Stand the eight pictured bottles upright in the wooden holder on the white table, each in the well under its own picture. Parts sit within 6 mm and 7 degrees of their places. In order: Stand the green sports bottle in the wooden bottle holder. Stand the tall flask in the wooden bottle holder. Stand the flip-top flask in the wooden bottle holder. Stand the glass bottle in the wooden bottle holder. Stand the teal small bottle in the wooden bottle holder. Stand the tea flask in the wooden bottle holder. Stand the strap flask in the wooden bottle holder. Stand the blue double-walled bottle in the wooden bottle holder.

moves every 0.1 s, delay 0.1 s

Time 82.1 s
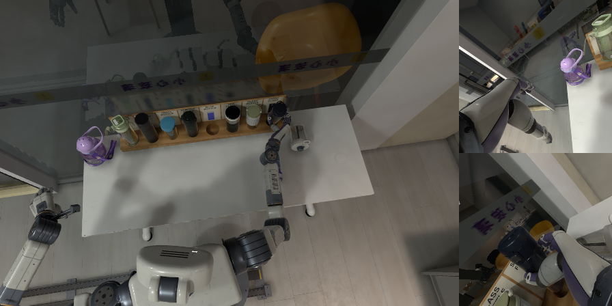C568 R553816425473506596596494528054t515513624i521581625m504582625r488581621l473577610e547822291 L334781312483597515554522419096t515512623i521394624m504394625r487393622l472396602e328745206

R500511495
R501508495t503537490
R501506499497501500500
R499506505494500499500
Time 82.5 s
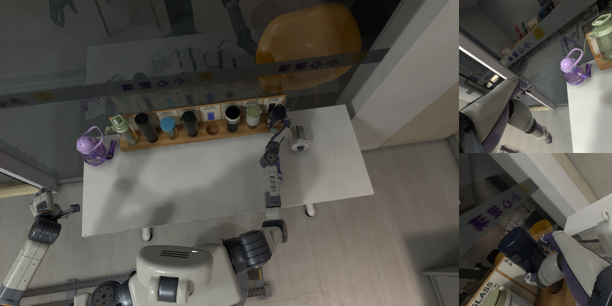C568 R553821424473506596596494528054t515513624i521581625m504582625r488581621l473577610e545823290 L334781312483597515554522419096t515512623i521394624m504394625r487393622l472396602e328745206

R498505511490500498500
R498506515486500498500
R498506514485500498500
R498507511487500498500
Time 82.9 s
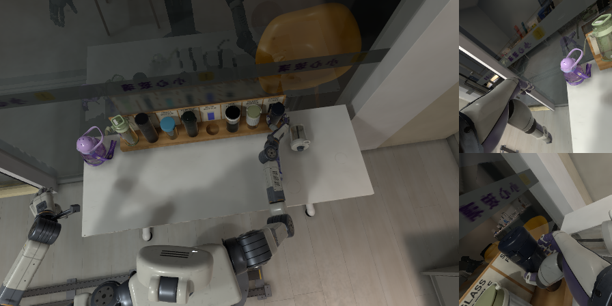C568 R553824429474521594596497528054t516513624i521581625m504582625r488581621l473577610e550819294 L334781312483597515554522419096t515512623i521394624m504394625r487393622l472396602e328745206

R499506507492500499500
R499505504496500499500
hold
R500500501
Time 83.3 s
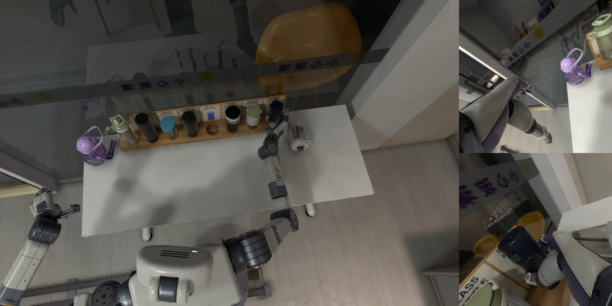C568 R552827431474531591596498528054t516513624i521581625m504582625r488581621l473577610e554815299 L334781312483597515554522419096t515512623i521394624m504394625r487393622l472396602e328745206

hold
hold
hold
R500500499
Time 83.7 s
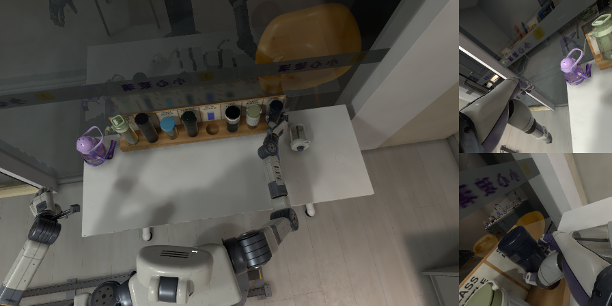C568 R552827431474531591596498528054t516513624i521581625m504582625r488581621l473577610e554815299 L334781312484597515554522419096t515512623i521394624m504394625r487393622l472396602e328745206

hold
Rt500521497i500489499m500492499r500497500
Rt500502500i500499500m500499500r500499500
Rt500498500i500502500m500502500r500502500l500502500
Rt500497500i500504500m500504500r500504500l500505500
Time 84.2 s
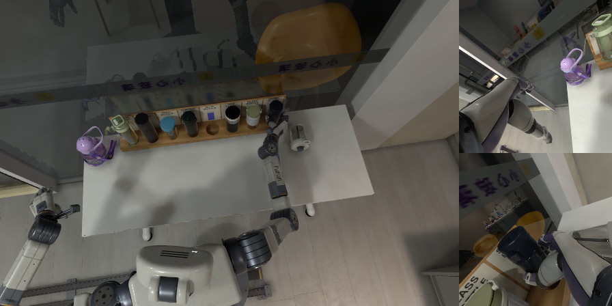C568 R552827431474531591596498528056t516511625i521582625m504582626r487581622l473577610e554815299 L334781312484597515554522419096t515512623i521394624m504394625r487393622l472396602e328745206

Rt500491499i500509500m500509500r500509500l500510500
Rt499489500i500511500m500510500r500509500l500513499
Rt499493500i500505500m500505500r500506500
Rt500499500r500502500l500505499
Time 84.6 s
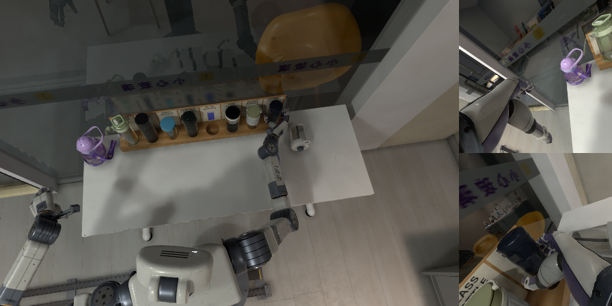C568 R552827431474531591596498528075t515501624i521592626m504592626r487590622l472590609e554815299 L334781312484597515554522419096t515512623i521394624m504394625r487393622l472396602e328745206

Ri500498500m500498500
Rt500502500
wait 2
R503498491500498499500
R506495481500496496500
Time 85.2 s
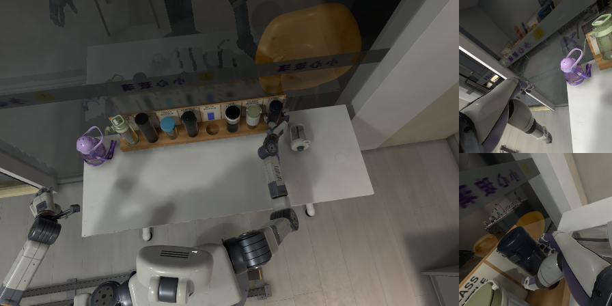C568 R552827431474531591596498528073t515503624i521591625m504590626r487591622l473591608e554815299 L334781312484597515554522419096t515512623i521394624m504394625r487393622l472396602e328745206

R510493472501490489500
R511494467503484481500
R511496468504476473500
R508499471504470467500
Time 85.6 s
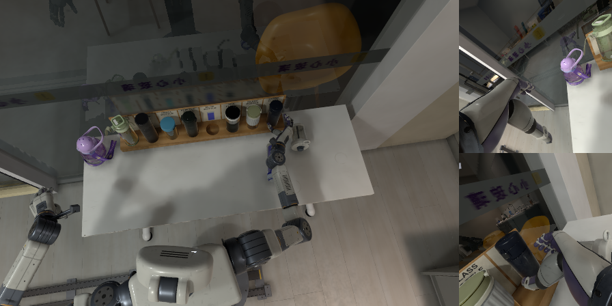C568 R556825419466535587588479543073t515503624i521591625m504590626r487591622l473591608e565812289 L334781312484597515554522419096t515512623i521394624m504394625r487393622l472396602e328745206

R506499473503467465500
R505499471502466464500
R504495465503465466500e504499477
R502492458503463468500
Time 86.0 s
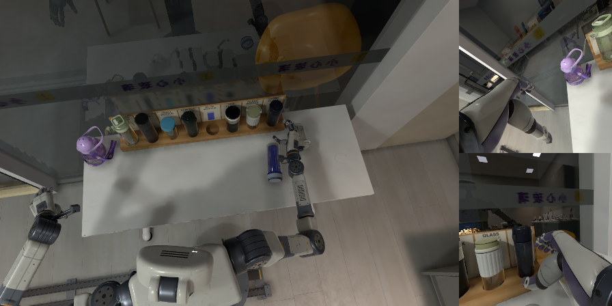C568 R558825407451553569541444572073t515503624i521591625m504590626r487591622l473591608e575806276 L334781312484597515554522419096t515512623i521394624m504394625r487393622l472396602e328745206

R497490453505461470500
R492493452506461471500
R488500459507462471500e515482499
R485506466507462468500e519477507
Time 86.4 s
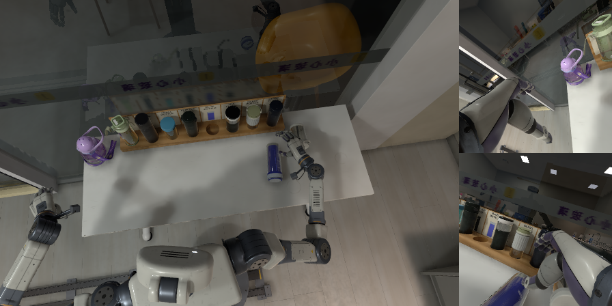C568 R556823388448572546475436572073t515503624i521591625m504590626r487591622l473591608e579803270 L334781312484597515554522419096t515512623i521394624m504394625r487393622l472396602e328745206

R485509472506463467500e521472513
R486509474505464466500e521469515
R491505475503466466500e522462515
R495501476502468467500e521460515
